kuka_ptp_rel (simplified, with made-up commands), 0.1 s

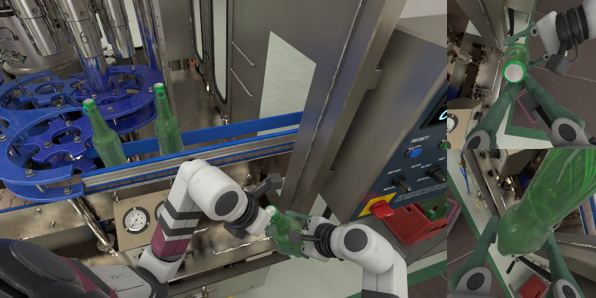R joints 20 -7 82 -148 80 -97, 468 37 1012, 25 63 -73, 91 10 40, 78. L joints 15 5 128 -152 113 6, 399 82 1109, 40 -37 -84, -33 -91 24, 2. Torso joints 933. Head 29 43. Camera 125 40 1591, 64 35 -68, 48 -88 0

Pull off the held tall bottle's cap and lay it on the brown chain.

R: PTP_REL {A1 -0.06, A2 0.05, A3 -0.22, A4 0.07, A5 -0.21, A6 -0.17}
R: GRIP(68.8)
L: PTP_REL {A1 0.26, A2 0.66, A3 -0.09, A4 0.86, A5 -0.32, A6 0.36}
L: GRIP(0.0)
